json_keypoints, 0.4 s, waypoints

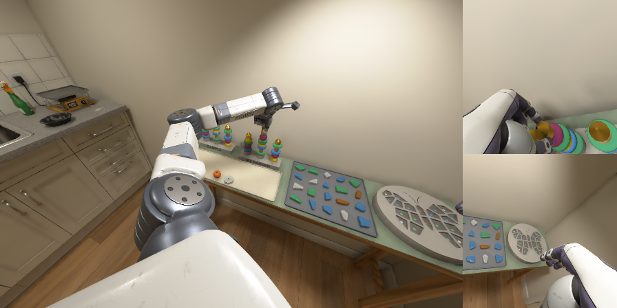R 477 31 424, 0 0 -100, 100 0 0, 96, tips 15 -12 123, 21 106 124, 4 106 125, -13 107 122, -28 104 102. L 539 592 201, -1 0 -100, -47 -89 0, 10, tips 18 -32 123, 15 -68 125, 7 -45 63, -10 -42 56, -22 -42 51. Base. Head 63 40. Camera 89 76 608, 35 68 -64, 89 -46 0
{"right": {"points": [477.2, 30.7, 543.7, 419.1, 30.8, 423.7, 535.1, 30.7, 423.6], "thumb": [14.9, -12.0, 123.1], "index": [21.1, 105.6, 124.2], "middle": [3.9, 106.3, 125.3], "ring": [-12.5, 106.7, 121.6], "little": [-28.1, 104.4, 102.2]}, "left": {"points": [540.2, 592.4, 321.0, 532.6, 579.1, 201.1, 546.3, 605.2, 200.9], "thumb": [17.9, -32.0, 123.4], "index": [14.8, -68.2, 124.7], "middle": [6.9, -44.9, 63.1], "ring": [-9.9, -41.9, 56.3], "little": [-21.7, -41.8, 50.9]}, "base": [0.0, 0.0, 0.000], "head": [1.094, 0.694]}

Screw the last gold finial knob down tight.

{"right": {"points": [477.3, 30.8, 543.5, 419.2, 30.8, 423.5, 535.2, 30.7, 423.4]}, "left": {"points": [538.9, 593.6, 322.0, 532.0, 585.5, 202.1, 545.3, 600.4, 202.0], "thumb": [18.1, -72.0, 102.4], "index": [23.1, -26.3, 103.1], "middle": [6.9, -45.0, 63.2], "ring": [-9.9, -42.9, 55.3], "little": [-21.3, -41.8, 50.7]}, "base": [-0.1, -0.2, 0.000], "head": [1.092, 0.693]}
